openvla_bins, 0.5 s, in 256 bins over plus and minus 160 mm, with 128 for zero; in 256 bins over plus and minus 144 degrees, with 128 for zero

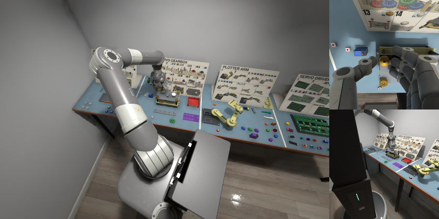R -45 -175 1034, 3 57 82, 98 16 -15, 30, tips 0 -28 176, 30 25 178, 0 26 178, -30 25 178. Base. Head -64 56. Camera 874, 0 -56 -83

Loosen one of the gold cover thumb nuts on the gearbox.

128 127 128 128 157 170 34 128 132 128 128 124 128 128 124 128 128 124 128 128 128 128 128 128
